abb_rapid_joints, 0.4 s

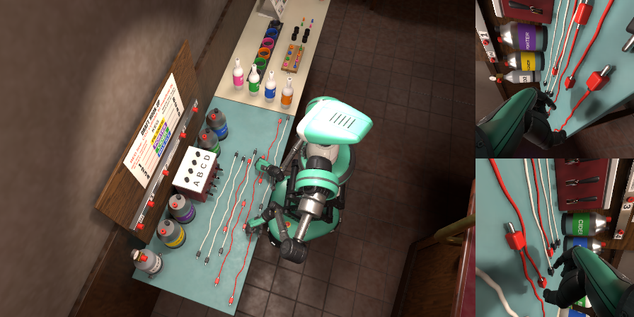R joints 13 10 -68 104 -44 -112 37, 317 -63 56, 2 -70 -71, 100 2 0, 29, tips 15 16 124, 15 77 125, 6 43 74, -10 40 66, -22 39 59. L joints 47 77 -103 130 -11 -91 72, 293 386 57, -3 71 -70, -100 -4 0, 29, tips 15 -16 124, 16 -77 125, 6 -43 74, -10 -40 66, -21 -39 60. Torso joints 294. Base. Camera 223 797 1857, 13 -43 -89, -98 -21 -4
T_ROB_R: MoveAbsJ [13.5,10.0,-68.3,104.1,-43.9,-112.3,36.9], vmax, fine, tool0;
T_ROB_R: g_MoveTo 29.3;
T_ROB_R: Set_thumb [15.1,16.0,124.2];
T_ROB_R: Set_index [15.1,77.2,125.4];
T_ROB_R: Set_middle [6.2,43.5,74.5];
T_ROB_R: Set_ring [-9.9,40.5,65.7];
T_ROB_R: Set_little [-21.7,39.2,59.4];
T_ROB_L: MoveAbsJ [47.2,76.8,-102.6,130.3,-10.6,-91.0,72.1], vmax, fine, tool0;
T_ROB_L: g_MoveTo 29.0;
T_ROB_L: Set_thumb [15.3,-16.4,124.5];
T_ROB_L: Set_index [15.5,-77.3,125.4];
T_ROB_L: Set_middle [6.1,-43.5,74.3];
T_ROB_L: Set_ring [-9.8,-40.1,66.1];
T_ROB_L: Set_little [-21.5,-39.2,60.0];
Set_torso [293.6];
Set_base [0.0,0.0,0.0];

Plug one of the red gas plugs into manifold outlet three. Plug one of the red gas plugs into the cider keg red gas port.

T_ROB_R: MoveAbsJ [13.5,9.9,-68.4,104.2,-44.0,-112.5,36.9], vmax, fine, tool0;
T_ROB_R: g_MoveTo 29.0;
T_ROB_R: Set_thumb [15.2,16.1,124.2];
T_ROB_R: Set_index [14.8,76.8,125.5];
T_ROB_R: Set_middle [6.1,43.5,74.9];
T_ROB_R: Set_ring [-9.9,40.6,65.7];
T_ROB_R: Set_little [-21.3,39.0,59.0];
T_ROB_L: MoveAbsJ [47.1,77.0,-102.7,130.4,-10.9,-90.9,72.3], vmax, fine, tool0;
T_ROB_L: g_MoveTo 29.3;
T_ROB_L: Set_thumb [15.3,-16.3,124.5];
T_ROB_L: Set_index [15.5,-77.5,125.4];
T_ROB_L: Set_middle [6.1,-43.5,74.2];
T_ROB_L: Set_ring [-9.8,-40.1,65.9];
T_ROB_L: Set_little [-21.3,-39.3,60.1];
Set_base [22.2,-14.1,-6.4];
